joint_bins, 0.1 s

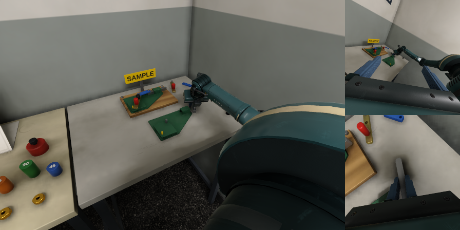R joints 19 54 -6 75 -144 67 33, 510 -610 876, 42 -34 -84, -63 -77 -1, 15. L joints 34 44 -22 124 -68 50 -21, 396 58 1182, 13 -99 -7, -96 -15 24, 110. Torso joints 428. Base. Camera 90 -59 1366, 55 -54 -63, -70 -72 0

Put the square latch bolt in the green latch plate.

128 129 129 133 126 133 134 0 128 128 128 128 128 128 128 255 128 128 128 128
